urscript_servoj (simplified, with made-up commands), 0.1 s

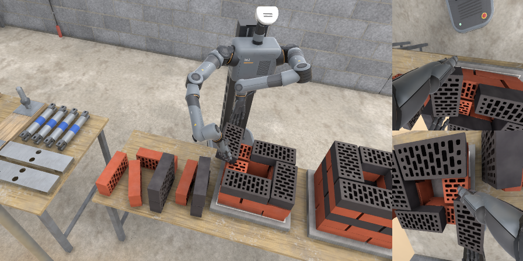R joints 67 58 -78 52 -49 85 -118, 605 -196 327, -40 87 -30, 21 -23 -95, 28, tips 58 103 74, 33 143 96, 6 153 101, -22 149 90. L joints 102 18 -92 105 -112 77 141, 398 -93 299, 86 26 -44, 33 38 86, 28, tips 58 -103 74, 33 -143 97, 6 -153 101, -22 -146 94. Torso joints 636. Base. Camera 1568 -540 1455, -69 9 -72, 8 100 5
right: servoj([1.1751, 1.0093, -1.3589, 0.9075, -0.8630, 1.4792, -2.0583])
right: rq_move(180)
right: set_thumb([0.058, 0.103, 0.074])
right: set_index([0.033, 0.143, 0.096])
right: set_middle([0.006, 0.153, 0.101])
right: set_ring([-0.022, 0.149, 0.090])
left: servoj([1.7795, 0.3153, -1.6106, 1.8355, -1.9632, 1.3388, 2.4601])
left: rq_move(180)
left: set_thumb([0.058, -0.103, 0.074])
left: set_index([0.033, -0.143, 0.097])
left: set_middle([0.006, -0.153, 0.101])
left: set_ring([-0.022, -0.146, 0.094])
set_torso([0.636])
set_base([0.000, 0.000, 0.0000])

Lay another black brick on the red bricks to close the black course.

right: servoj([1.1666, 0.9418, -1.3632, 0.8841, -0.8194, 1.4955, -1.9578])
right: rq_move(179)
right: set_ring([-0.019, 0.118, 0.117])
left: servoj([1.7756, 0.3655, -1.6451, 1.8539, -2.0385, 1.3508, 2.5598])
left: rq_move(179)
left: set_index([0.033, -0.142, 0.097])
left: set_ring([-0.019, -0.118, 0.118])
set_base([0.000, 0.000, -0.0023])
